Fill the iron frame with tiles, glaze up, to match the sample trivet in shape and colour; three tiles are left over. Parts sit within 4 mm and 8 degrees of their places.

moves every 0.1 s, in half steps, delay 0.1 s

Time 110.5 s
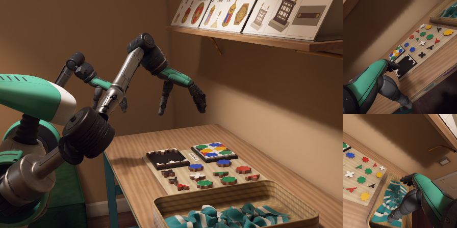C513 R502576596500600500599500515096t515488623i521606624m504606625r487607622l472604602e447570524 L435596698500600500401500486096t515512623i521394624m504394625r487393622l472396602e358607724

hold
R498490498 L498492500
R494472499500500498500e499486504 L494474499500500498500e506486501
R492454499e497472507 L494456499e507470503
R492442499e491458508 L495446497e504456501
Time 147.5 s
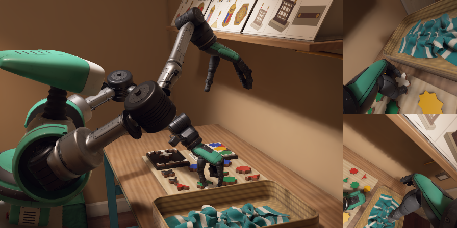C513 R536561598500600499598500522096t515488623i521606624m504606625r487607622l472604602e484557525 L523645617500600500407500538014t515474625i515433626m507457569r490459561l478460555e449571690

hold
Lm500500502r500500502l500500501
Ll500500501
L500496500t500498499i500502499m500500502
L498484500t500494498i501507498m500500499r500500499
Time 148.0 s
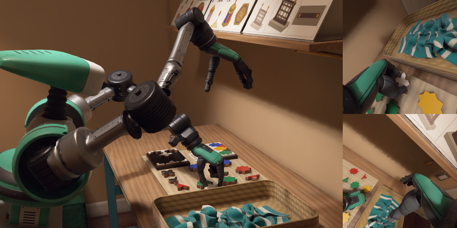C513 R536561598500600499598500522096t515488623i521606624m504606625r487607622l472604602e484557525 L523645617500600500407500538014t515474625i515433626m507457572r490459564l478460558e449571690

L498472502t500493498m500500497r500500497l500500498
L494476511i501507498
L488490526t501493499m500500497r500500497l501499498
L482498546m500500497r500500497l501499498
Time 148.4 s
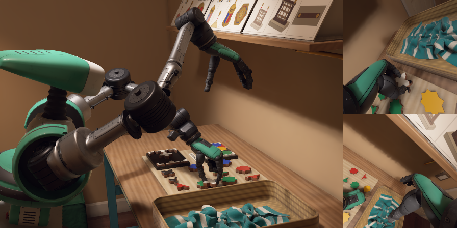C513 R536561598500600500598500522096t515488623i521606624m504606625r487607622l472604602e484557525 L522641619501600500407500537013t515473624i515434625m507457569r490459561l478460556e447569691

L476498561500502502500m500500497l501499498
L469498575500504502500
L465500586500504500500m500499498r500499498l500499498e431526557
L465500590500504500500
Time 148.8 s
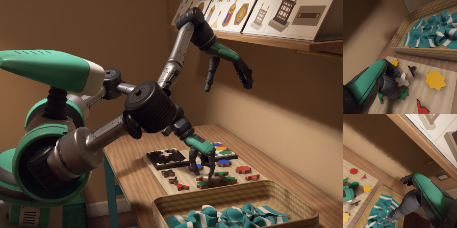C513 R536561598500600500598500522096t515488623i521606624m504606625r487607622l472604602e484557525 L517641634500600500408500539013t515473624i515434625m507457566r490459559l479459554e437570700

L466500592500504502500
L465498590500506502500
L463500590
L463500590500504500500
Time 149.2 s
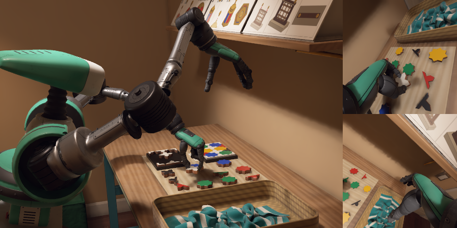C513 R536561598500600500598500522096t515488623i521606624m504606625r487607622l472604602e484557525 L509641654500600500409500542013t515473624i515434625m507456565r490458557l478458552e420576711

L465500590500504500500
L465500590500504502500
L465500590500504502500
L465498590500504502500
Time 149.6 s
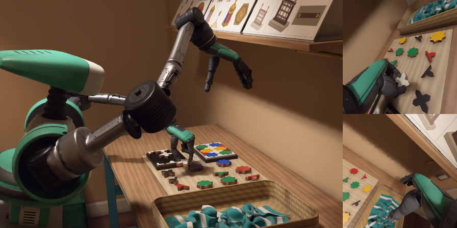C513 R536561598500600500598500522096t515488623i521606624m504606625r487607622l472604602e484557525 L502641674500600500410500544013t515473624i515434625m507456565r490458557l478458552e404583716

L465500590500504502500
L465500590500506500500
L465502590
L468504581500504502500
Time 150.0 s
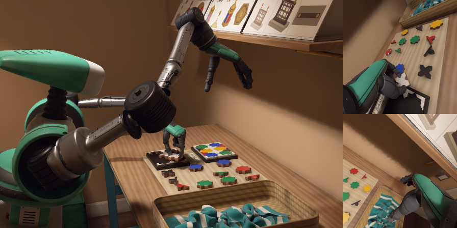C513 R536561598500600500598500522096t515488623i521606624m504606625r487607622l472604602e484557525 L494641694501600500412501547013t515473624i515434625m507456565r490458557l478458552e391591716

L472508570
L479514553502502500500
L486516537502502500500
L491510520
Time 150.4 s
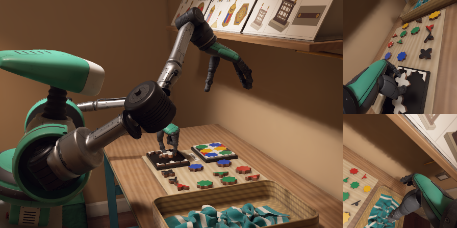C513 R536561598500600500598500522096t515488623i521606624m504606625r487607622l472604602e484557525 L488643707501600500413501549013t515473624i515434625m507456565r490458557l478458552e385595715

L497502507
hold
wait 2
L502500498
L503502495
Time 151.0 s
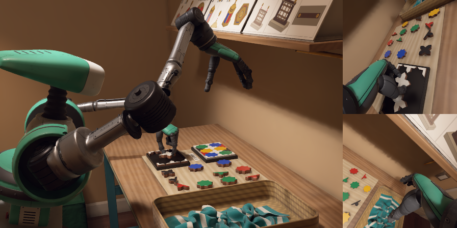C513 R536561598500600499598500522096t515488623i521606624m504606625r487607622l472604602e484557525 L488644709500600500413500549013t515473624i515434625m507456565r490458557l478458552e385595715

L503504495500502500500
L502506498
L500510500
L498512500
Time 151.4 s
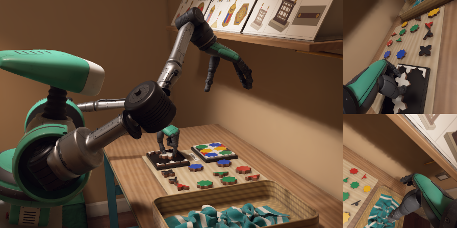C513 R536561598500600499598500522096t515488623i521606624m504606625r487607622l472604602e484557525 L489645709500600500413500550013t515473624i515434625m507456565r490458557l478458552e386595716

L498510500
L500510498
L500510498
L500508500
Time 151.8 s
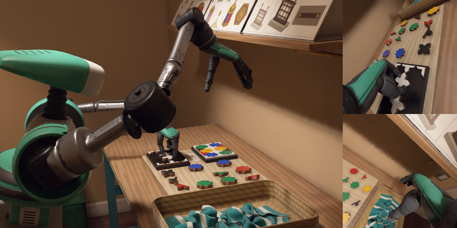C513 R536561598500600499598500522096t515488623i521606624m504606625r487607622l472604602e484557525 L488648709500600500413500550013t515473624i515434625m507456565r490458557l478458552e385595716

hold
hold
hold
L500500498t500496499i501504499
Lt500499500i500501500
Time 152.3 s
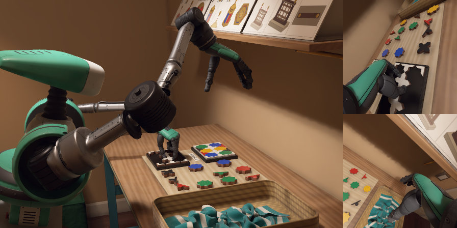C513 R536561598500600499598500522096t515488623i521606624m504606625r487607622l472604602e484557525 L488649709500600500413500550013t515473624i515434625m507456565r490458557l478458552e386595716

Lt500501500i500499500
L500500500t500502500i500499500
Lt500502500i500498500
Lt500503500i500497500
Li500497500
Lt500503500m500500502r500500502l500501502
Lm500501505r500502503l500502504
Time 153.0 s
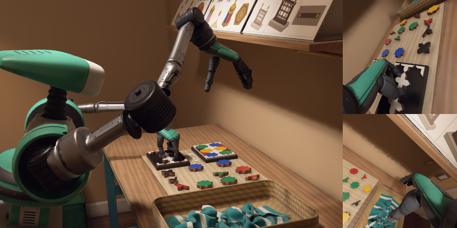C513 R536561598500600499598500522096t515488623i521606624m504606625r487607622l472604602e484557525 L489649708500600500413500550019t515477625i515430625m507456565r490458557l478458552e386595716

L498488500t500501500m500501507r500501506l500500503
L500474500m499500506l500500503
L502468489m499500504r500500504
L508470476500498500500l500500502
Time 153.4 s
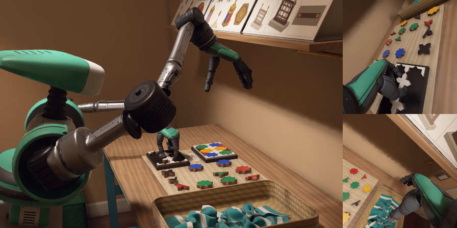C513 R536561598500600499598500522096t515488623i521606624m504606625r487607622l472604602e484557525 L488647709500600500413500550021t515478625i515429625m507457572r490460563l478459556e385595716

L515476459r500500502
L522484441500498500500t500498500m500500501l501501502
L527490426500496500500t500495500i499504500
L532494417500496500500t500495500
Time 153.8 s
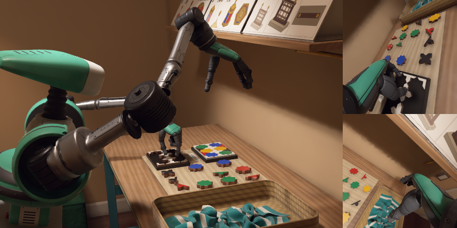C513 R536561598500600499598500522096t515488623i521606624m504606625r487607622l472604602e484557525 L492642700500600500413500549020t515478625i516429625m506457573r490460566l478460558e388593716

L533496411500496500500i500504500e545472502
Re497496496 L532498409500496500500t500496499i500503499e551476499
L533500411500496500500t500499500i500500501
L535498410500496498500t500498500i500501500
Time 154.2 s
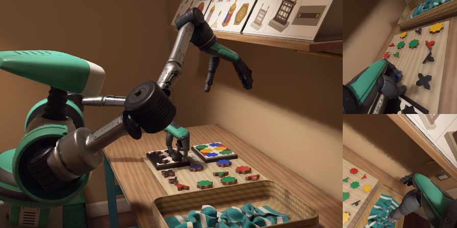C513 R536561598500600499598500522096t515488623i521606624m504606625r487607622l472604602e484557525 L498641683500600501411499547014t515473624i515432625m506457574r490460566l479461559e398587716

L532498409500496498500t501495499i501506499m500499498r500500498l500500498
L532498409500496498500t500501500i500501500m500499501r500500501l500501500
L535500410500496500500r500500501
L535498410500496500500r500500501l500500501e576470472
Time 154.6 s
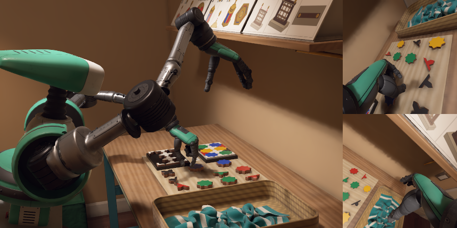C513 R536561598500600499598500522096t515488623i521606624m504606625r487607622l472604602e484556525 L506641661500600501410500544009t516469624i516435625m506456573r490460565l479461558e412579714

L533498411500496498500
L532500409498494498500
L535498410
L535500410500496498500
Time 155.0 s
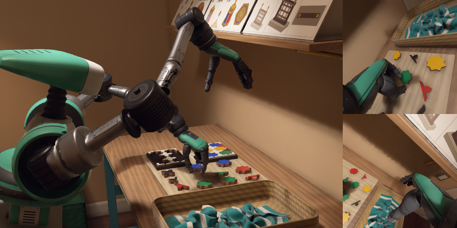C513 R536561598500600499598500522096t515488623i521606624m504606625r487607622l472604602e484556525 L514641641500600500409499541013t515473624i515433626m506456575r490460566l478461559e429572706

L532504417500496498500e566492450
L527508426500496498500
L520514444
L515516459500498498500
